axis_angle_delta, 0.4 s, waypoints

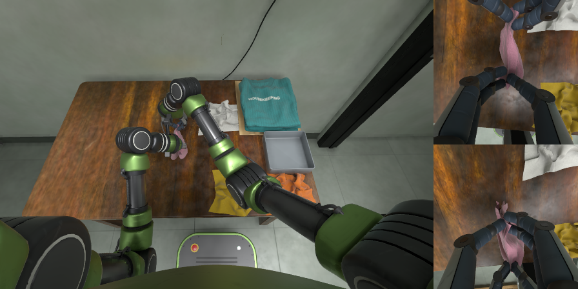R 574 165 187, 10 -2 -100, 0 -100 2, 0, tips 0 -8 143, 12 6 144, -12 6 145. L 472 165 190, 41 4 -91, 2 -100 -3, 0, tips 0 10 146, 12 -7 147, -12 -6 147. Base. Head 0 60. Camera 100 3 859, 50 0 -87, 0 -100 0

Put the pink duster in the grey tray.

right position: 0.0 -0.1 0.0; rotation: 0.89 -0.37 -0.26 0.1; gripper: 0.0; thumb: 0.0 0.8 -0.4; index: 0.0 -0.6 -0.3; middle: 0.0 -0.8 -0.3
left position: -0.1 -0.1 0.0; rotation: 0.91 0.27 -0.31 0.1; thumb: 0.0 -1.6 -0.7; index: 0.0 1.2 -0.5; middle: 0.0 1.2 -0.5
base: 0.0 -6.5 0.0
head: 0.2 0.0
